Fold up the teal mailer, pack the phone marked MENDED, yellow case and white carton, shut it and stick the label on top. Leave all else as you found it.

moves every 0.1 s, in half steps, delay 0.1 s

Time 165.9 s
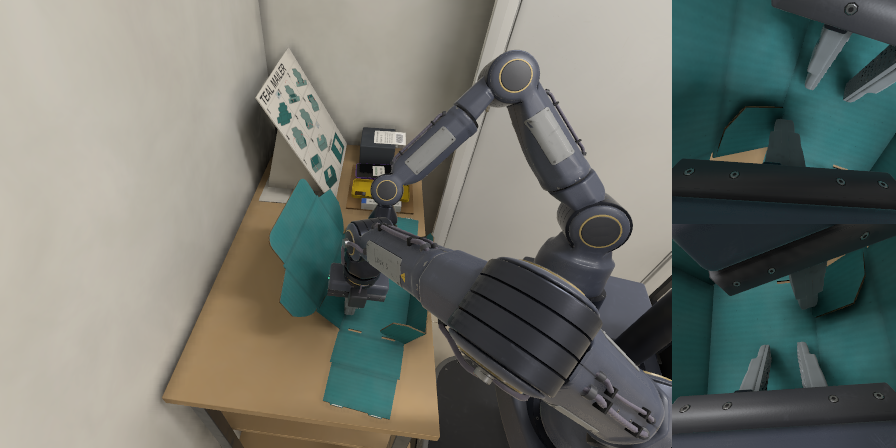C543 R519660367485581443403500525030e584563425 L507659356488599503599513492000e539560291

hold
hold
L525486502503498495500
L545468500506496491500
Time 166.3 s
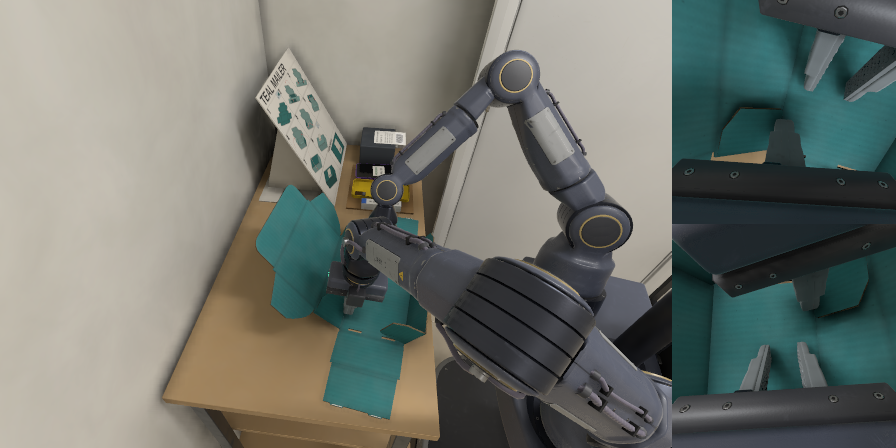C543 R519660367485581443403500525030e584563425 L507659356487599503599513490000e538561291

L545444492508488486500
L535426481507476482510
L520422466505460483508
L509428448503446483520
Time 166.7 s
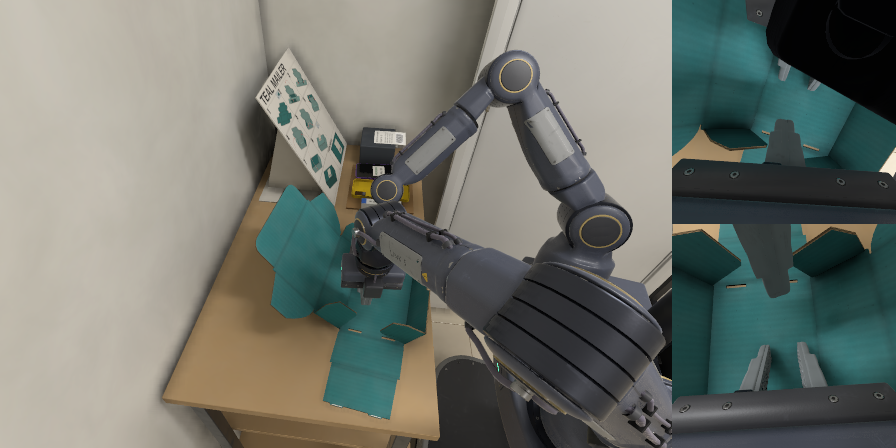C543 R519660367485581443403500525030e584563425 L516644352498600508600501508001e547553283

L499458427499438486500
L490486412496432491526
L487502405495428495500
L489510406495430497540
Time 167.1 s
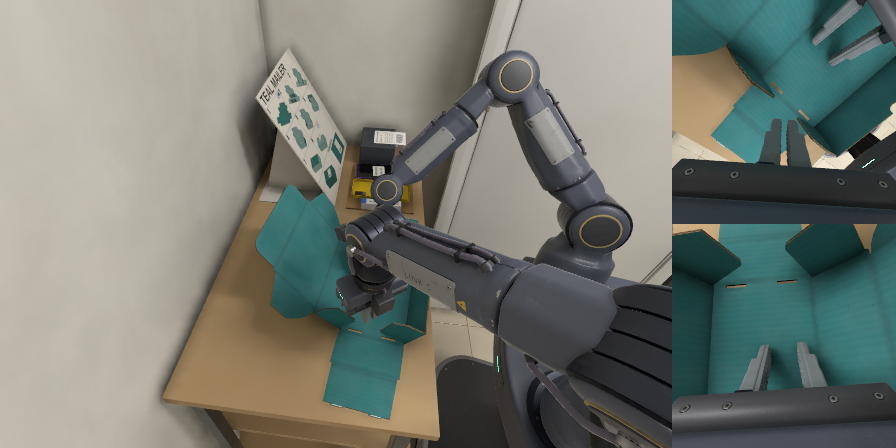C543 R519660367485581443403500525030e584563425 L515639335502600507584495555018e556548274

L488526413497428494534
L486542423497428494537
L483560432497428496500
L485564442499434496500
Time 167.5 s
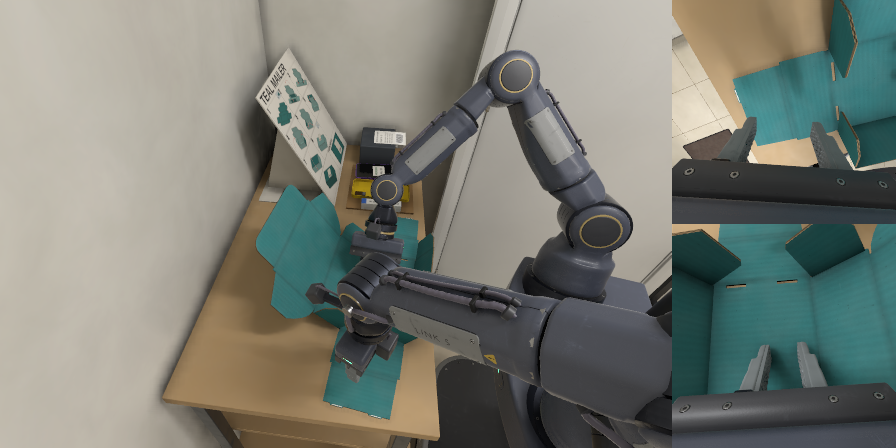C543 R519660367485581443403500525030e584563425 L512647318502600506543494590070e559547270

L492542465500460498500
L497514486500484500500
hold
L502498502
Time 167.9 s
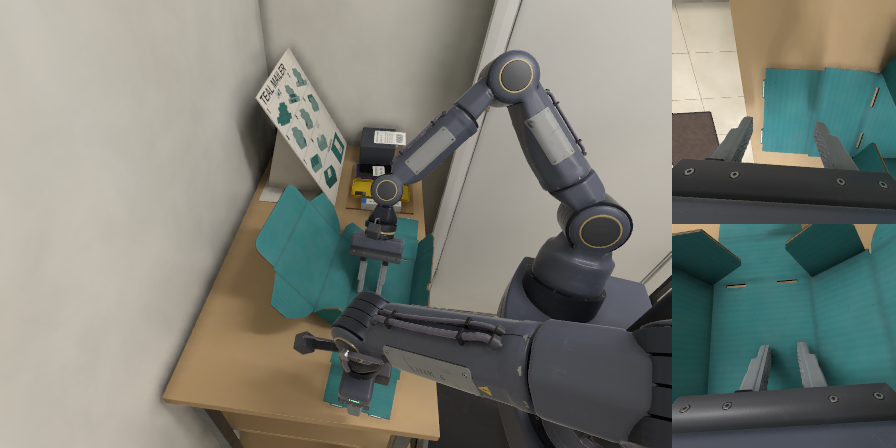C543 R519660367485581443403500525030e584563425 L510653313502600506525493597070e558548269

L502504502
L502526502498502500500e482512499
L502548502498504500500
L500544502
